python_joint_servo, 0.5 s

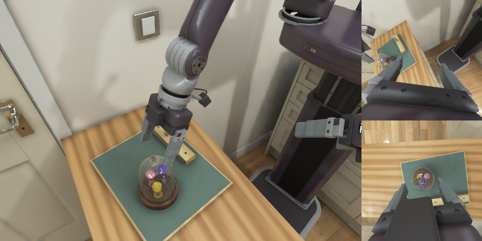R joints 2 36 39 69 -1 11 1, 594 -205 210, 41 -1 -91, -3 -100 0, 80. L joints 2 34 10 114 54 53 -7, 374 53 300, -20 -65 -73, -69 62 -37, 94. Torso joints 929. Camera 778 92 651, -46 -53 -71, -75 67 -1
right.servo_j([0.028, 0.632, 0.686, 1.210, -0.012, 0.194, 0.012])
right.gripper.move(0.080)
left.servo_j([0.027, 0.595, 0.176, 1.997, 0.946, 0.924, -0.123])
left.gripper.move(0.094)
torso.move(0.929)

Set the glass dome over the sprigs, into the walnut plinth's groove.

right.servo_j([0.029, 0.430, 0.705, 1.350, -0.005, 0.181, 0.006])
left.servo_j([0.027, 0.598, 0.175, 1.994, 0.946, 0.924, -0.120])
